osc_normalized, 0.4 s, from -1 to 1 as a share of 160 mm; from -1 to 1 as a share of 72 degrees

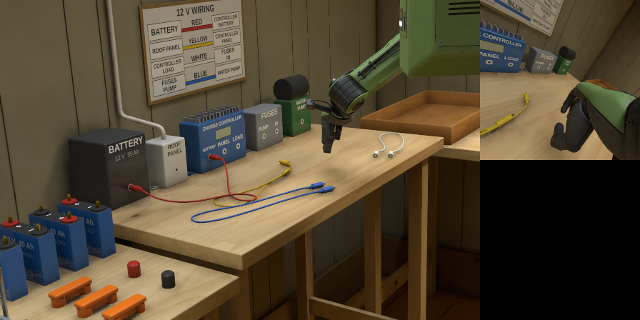R 254 -498 61, 17 -20 -97, 2 -98 20, 13, tips 17 28 106, 17 67 108, 7 44 74, -10 40 66. Base. Camera 311 1261 530, 9 -96 -27, -100 -8 -6

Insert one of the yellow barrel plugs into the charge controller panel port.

[0.197, -0.078, 0.013, 0.005, -0.101, -0.330, 0.73, 0.000, 0.000, 0.000, 0.000, 0.000, 0.000, 0.000, 0.000, 0.000, 0.000, 0.000, 0.000, 0.000, 0.000, 0.000]
